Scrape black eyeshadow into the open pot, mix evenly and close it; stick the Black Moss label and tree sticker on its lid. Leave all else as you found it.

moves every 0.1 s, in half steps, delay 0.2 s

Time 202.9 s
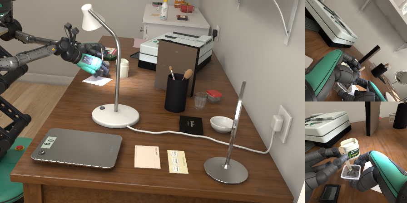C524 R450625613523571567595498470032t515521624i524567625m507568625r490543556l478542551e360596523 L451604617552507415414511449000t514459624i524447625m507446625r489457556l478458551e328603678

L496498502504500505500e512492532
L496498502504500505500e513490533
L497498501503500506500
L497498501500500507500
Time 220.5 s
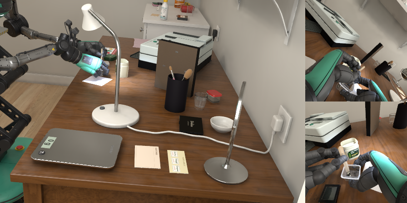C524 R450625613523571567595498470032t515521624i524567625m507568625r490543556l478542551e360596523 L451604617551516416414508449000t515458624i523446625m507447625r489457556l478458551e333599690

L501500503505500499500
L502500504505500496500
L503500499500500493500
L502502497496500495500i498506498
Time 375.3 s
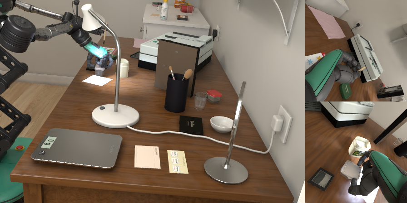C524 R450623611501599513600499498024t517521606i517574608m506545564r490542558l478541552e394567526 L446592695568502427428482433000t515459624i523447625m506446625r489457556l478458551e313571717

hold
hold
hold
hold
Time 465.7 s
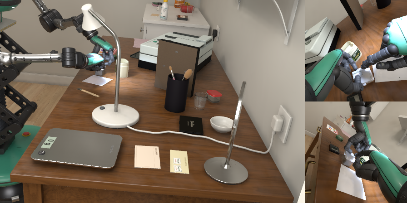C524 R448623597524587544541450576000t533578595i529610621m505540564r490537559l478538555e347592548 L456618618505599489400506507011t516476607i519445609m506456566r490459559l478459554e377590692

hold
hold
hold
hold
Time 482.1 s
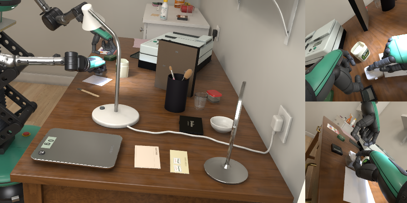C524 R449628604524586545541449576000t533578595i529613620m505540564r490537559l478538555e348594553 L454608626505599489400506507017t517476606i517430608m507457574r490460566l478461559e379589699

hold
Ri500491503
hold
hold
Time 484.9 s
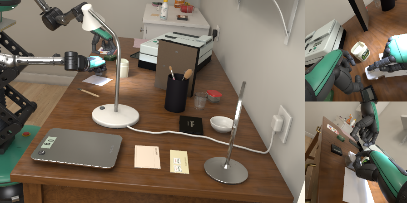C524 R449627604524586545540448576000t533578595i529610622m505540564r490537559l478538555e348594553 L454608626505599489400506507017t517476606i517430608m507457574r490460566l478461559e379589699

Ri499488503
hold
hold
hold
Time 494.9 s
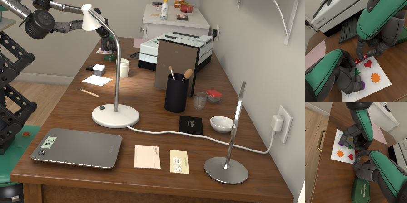C524 R452628687501600501547499588000t533578595i529610621m505540564r490537559l478538555e391575598 L453628711500600493401501511014t517474606i518435608m507457574r490460566l478460559e350576752

Lt500501500i500505500
Lt500499500i500501500
Lt500496499i500502499m500500498r500500498l500500498
Lm500500497r500500497
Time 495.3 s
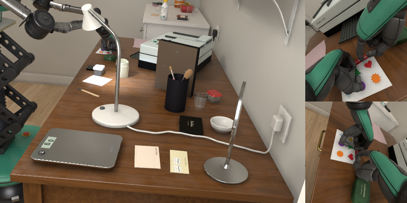C524 R452628687500600501547499588000t533578595i529610621m505540564r490537559l478538555e391575598 L453628711500600493401501511013t517476606i518439608m507457574r490460566l478461559e351576752

Lt500496499i500503498m500500497l501500497
L502504501i501504498m500500497r500500497
Ri500498501 Lm500500497r500500497l501499498
Lm500500497l500500498
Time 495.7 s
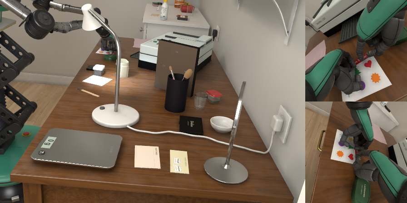C524 R452628687501600501547499588000t533578595i529610621m505540564r490537559l478538555e391575598 L453628711500600493401501511012t517474607i518437608m507457571r490460563l479460557e350576752

hold
Lm500499498r500499498l500499498
hold
hold
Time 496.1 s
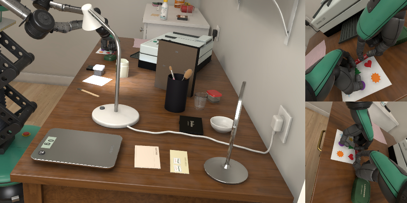C524 R452628687501600501547499588000t533578595i528610621m505540564r490537559l478538555e391575598 L453628711500600493401501511012t517474607i518437608m507457567r490460561l479460555e350576752

L502500501
L502496501
Ri501498500 L502492501
L500490500
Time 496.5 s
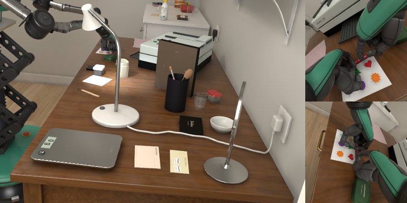C524 R452628687501600501547499588000t533578595i529610622m505540564r490537559l478538555e391575598 L453628711500600493401501511012t517474607i518436608m507456566r490459559l479459553e350576752

Ri500498500 L500490500
L500486500
Ri500497501 L500472500
L503460499
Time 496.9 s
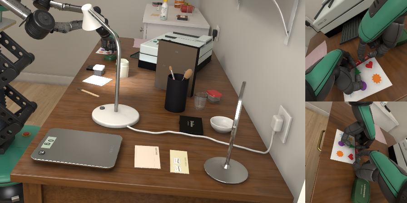C524 R452628687500600501547499588000t533578595i529610621m505540564r490537559l478538555e391575598 L453626711500600493401501511012t517473607i518436608m507456566r490459559l479459553e351575752

L503472499
L500490500
hold
Ri499497502
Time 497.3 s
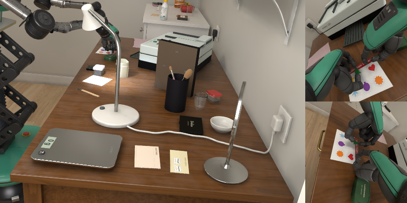C524 R452628687500600501547499588000t533578595i529610621m505540564r490537559l478538555e391574598 L453620711500600493401501511012t517473607i518436608m507456566r490459559l479459553e351573754

hold
R499502497i499496502 L502494501
R499498497i500497501e509492496 L502488501
R498492499e513488494 L500484500
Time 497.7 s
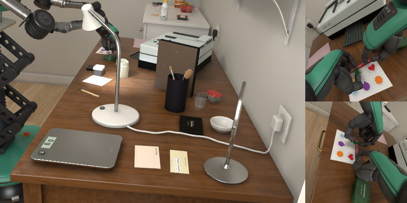C524 R452628687500600501547499588000t533578595i529610622m505540564r490537559l478538555e391575598 L453619711500600493401501511012t517473607i518436608m507456566r490459559l479459553e351573754

R498486496e510488490 L499484497
R495464485i500499500e509490475 L500482496
R490442469i500502499 L499480495
R483440453504500498500i500503499 L496474486
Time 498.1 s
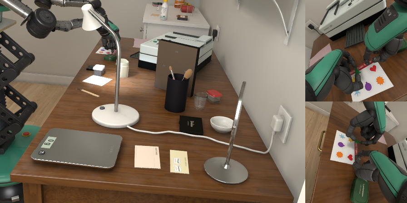C524 R452626686500600500547500588000t533578595i529607622m505540564r490537559l478538555e393573596 L453616711500600493401501511012t517473607i518436608m507456566r490459559l479459553e352573754

R479452440510500494500 L497466477
R473472415518500492500 L496466467
R467488400525500489500e440542376 L494470458
R468496410523498488500 L494480441500502500500
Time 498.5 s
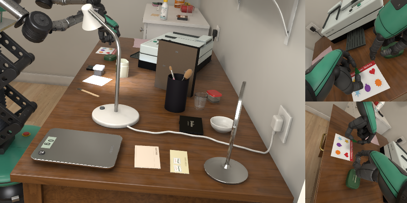C524 R448614675504600506547493588000t533578595i529610621m505540564r490537559l478538555e393574582 L452610708500600493401501511012t517473607i518436608m507456566r490459559l479459553e353572754

R475498430517498491500 L496488426
R480498442516500493500 L497496420
R481500441516500493500 L498500418500502500500
R474500421521500491500 L498498416
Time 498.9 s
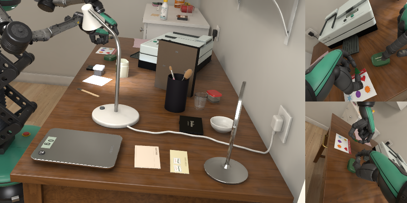C524 R442613658512597521545476586000t533578595i529610621m505540564r490537559l478538555e381580559 L451606694500600493401501512012t517473607i518436608m507456566r490459559l479459553e357575750

R471500398526500487500 L497496413
R475504391522498490500 L497498413500502500500
R484506396516498493500 L498500416
R495508400509500496500 L498500418
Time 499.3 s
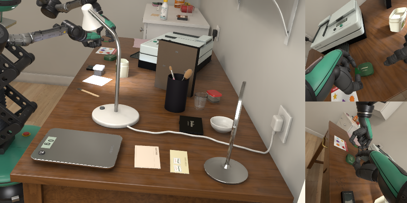C524 R437612643519592534543461581000t533578595i529610621m505540564r490537559l478538555e366578541 L451606678500600493401501513012t517473607i518436608m507456566r490459559l479459553e365581740

R501512402 L497498417500502500500
R504512401503500499500 L498498416
R506512402 L498498416e532504445
R506512402503498499500 L498498416
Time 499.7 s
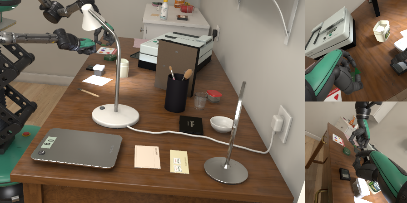C524 R435614620522588541542453578000t533578595i529610621m505540564r490537559l478538555e355568527 L450606659500600493401501514012t517473607i518436608m507456566r490459559l479459553e372585727

R506512402503498499500 L497498417500502500500
R506514402503500499500 L497500417
R506512409503500499500 L498500418
R504508445 L498504427
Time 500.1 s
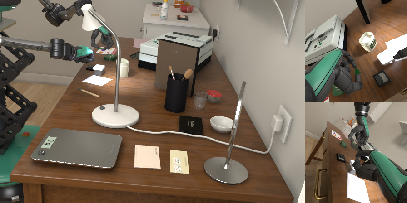C524 R437617596523587543541451577000t533578595i529610621m505540564r490537559l478538555e346566523 L450606638500600493401501515012t517473607i518436608m507456566r490459559l479459553e379586714

R501502482500500500500 L501508438
L502512448
L502514453499502497500
L503514455
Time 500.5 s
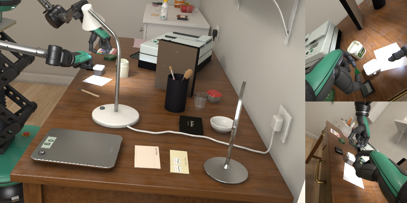C524 R437618586524586545541450576000t533578595i529610621m505540564r490537559l478538555e342566522 L450607623499600493401500515012t517473607i518436608m507456566r490459559l479459553e382586701

R500500500 L503514458
L502510473
hold
hold
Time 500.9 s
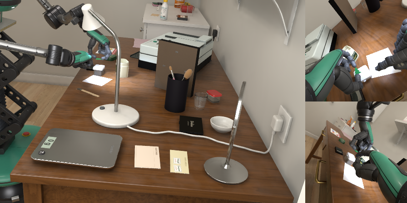C524 R437618586524587544541450576000t533578595i529610621m505540564r490537559l478538555e342565522 L450610614500600493401501516012t517473607i518436608m507456566r490459559l479459553e383585693

hold
hold
hold
hold
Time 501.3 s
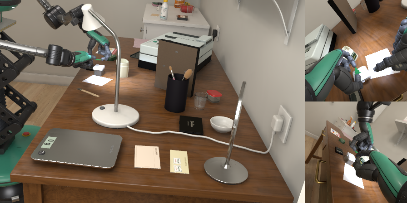C524 R437618586524587544541450576000t533578595i529610621m505540564r490537559l478538555e342565522 L450611613501600493401502516012t517473607i518436608m507456566r490459559l479459553e383585693

hold
hold
hold
hold
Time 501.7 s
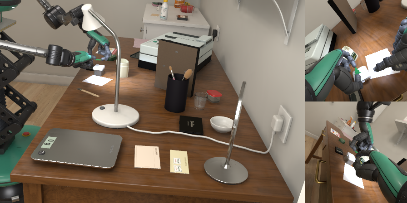C524 R437618586524587544541450576000t533578595i529610621m505540564r490537559l478538555e342565522 L450611613501600493401502516012t517473607i518436608m507456566r490459559l479459553e383585693

hold
R513504505 L498516496500498500500
R524510511 L494534494
R527514513 L494532494500498500500
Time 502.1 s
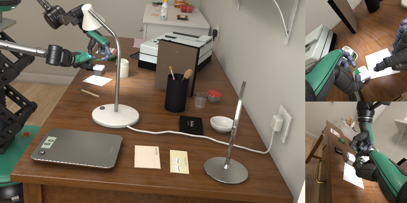C524 R438618586524587544541450576000t533578595i529610621m505540564r490537559l478538555e342565522 L450611613501600493401502516012t517473607i518436608m507456566r490459559l479459553e383585693

R526512510e524514514 L499518497500498500500
R517506507 L498512499
L498508499
L499506502
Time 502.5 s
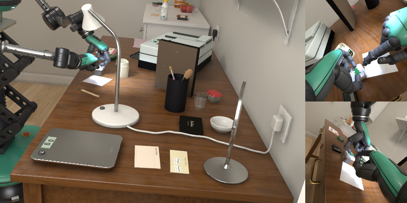C524 R443621589523586544541450576000t533578595i529610621m505540564r490537559l478538555e347570526 L450617612500600493401501514012t517473607i518436608m507456566r490459559l479459553e381586692

L500504500
L500504500
hold
hold
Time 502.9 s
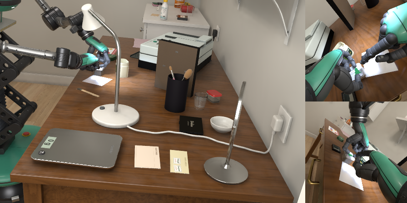C524 R444621589524587544541450576000t533578595i529610621m505540564r490537559l478538555e348570526 L450618612500600493401501514012t517473607i518436608m507456566r490459559l479459553e381587692

hold
hold
hold
hold
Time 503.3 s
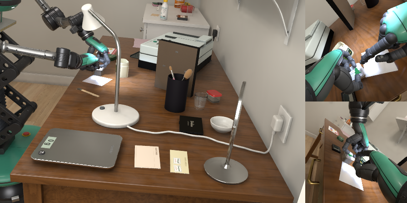C524 R444621589524587544541450576000t533578595i529610621m505540564r490537559l478538555e348570526 L450619612500600493401501514012t517473607i518436608m507456566r490459559l479459553e381587692

L498498499
L497500498
hold
L498502499e505496503
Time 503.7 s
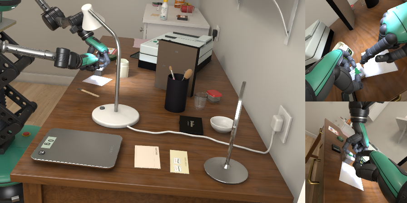C524 R444621589524587544541450576000t533578595i529610621m505540564r490537559l478538555e348570526 L450619612500600493401501514012t517473607i518436608m507456566r490459559l479459553e381587692

L500502500
hold
hold
hold
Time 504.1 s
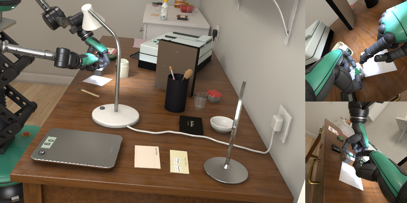C524 R443621589524587544541450576000t533578595i529610621m505540564r490537559l478538555e348570526 L449619612500600493401501514012t517473607i518436608m507456566r490459559l479459553e381586692

hold
hold
hold
hold
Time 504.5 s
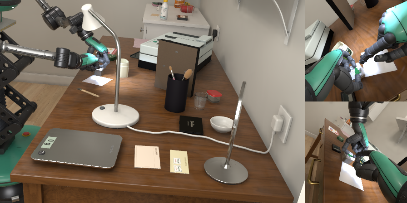C524 R443621589524587544541450576000t533578595i529610621m505540564r490537559l478538555e348570526 L449619612500600493401501514012t517473607i518436608m507456566r490459559l479459553e381586692

hold
hold
hold
hold
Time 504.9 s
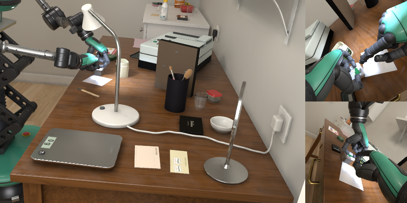C524 R443621589524587544541450576000t533578595i529610621m505540564r490537559l478538555e348570526 L449619612500600493401501514012t517473607i518436608m507456566r490459559l479459553e381586692

hold
hold
hold
hold
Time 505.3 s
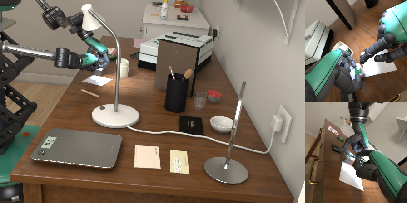C524 R443621589524587544541450576000t533578595i529610621m505540564r490537559l478538555e348570526 L449619612500600493401501514012t517473607i518436608m507456566r490459559l479459553e381586692

hold
L500500500
L500498500t499499498i500504499
Lt500500499i500501500
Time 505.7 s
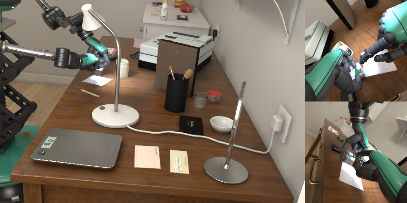C524 R443621589524587544541450576000t533578595i529610621m505540564r490537559l478538555e348570526 L449619612500600493401501514012t517473607i518436608m507456566r490459559l479459553e381586692

Lt500501500i500499500
L500498500t500501501
Lt500502501i500497500
Lt499504500i499493500m500501503r500500502l500501502
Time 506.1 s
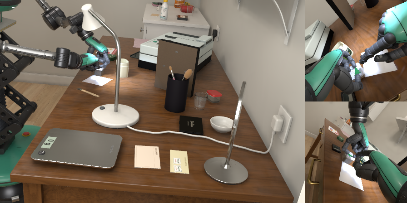C524 R444621589524587544541450576000t533578595i529610621m505540564r490537559l478538555e348570526 L449619612500600493401501514013t517474607i518436608m507456566r490459559l479459553e381586692

Lt500502499i499494499m500501505r500500503l500501504
Lm500500506r500500504l500501504
Lm500500505r500499503l501501504
Lr500500502
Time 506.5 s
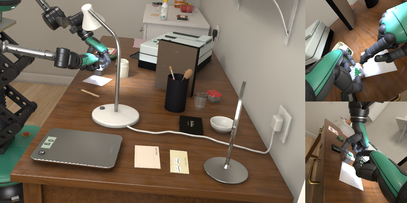C524 R444621589524587544541450576000t533578595i529610621m505540564r490537559l478538555e348570526 L449619612500600493401501514019t517477607i517430608m507457570r490459561l478460556e381586692

L500498500r500500502l500500501
Ll500500501
Lr500501501
L500496500r500501501
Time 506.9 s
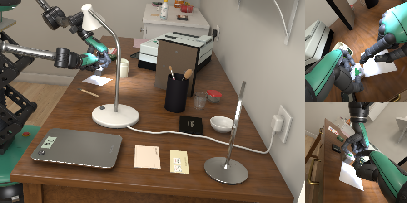C524 R444621589524587544541450576000t533578595i529610621m505540564r490537559l478538555e348570526 L449618612500600493401501514019t517477606i517429607m507457574r490459565l479461559e381586692

L500492500
L500488500
R501500503 L500486504
R500504516 L499474522
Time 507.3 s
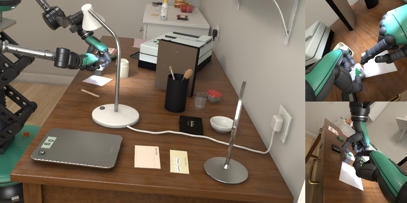C524 R444621589524587544541450576000t533578595i529610621m505540564r490537559l478538555e348570526 L449617612500600493401501514019t517477606i517429607m507457574r490460566l479461560e382586692

R501508531 L499460546
R501508538 L499454555
R503508534 L500456553
R502504520 L500472532
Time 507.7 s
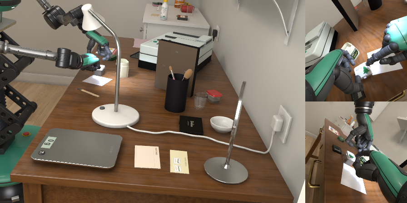C524 R444622592523587544541450576000t533578595i529610621m505540564r490537559l478538555e349571527 L449612617501600493401502514019t517477606i517429607m507457574r490460566l479461560e382586696

R499502506
hold
hold
hold
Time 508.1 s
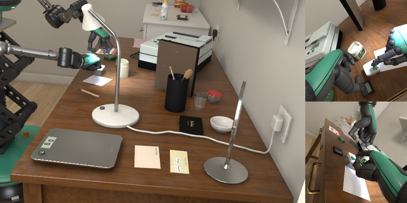C524 R444623597523587544541450576000t533578595i529610621m505540564r490537559l478538555e350573529 L449606624501600493401502514019t517477606i517429607m507457574r490460566l479461560e382586701

hold
hold
hold
hold
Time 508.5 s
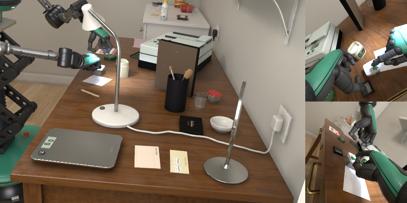C524 R444623597524587544541450576000t533578595i529610621m505540564r490537559l478538555e350573529 L449606624500600493401501514019t517477606i517429607m507457574r490460566l479461560e382586701

hold
hold
hold
R501510503
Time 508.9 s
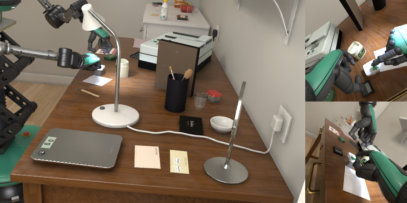C524 R444623597524587544541450576000t533578595i529610621m505540564r490537559l478538555e350573529 L449606624500600493401501514019t517477606i517429607m507457574r490460566l479461560e382586701

R501522505
R500522504
R501516503
R500512500
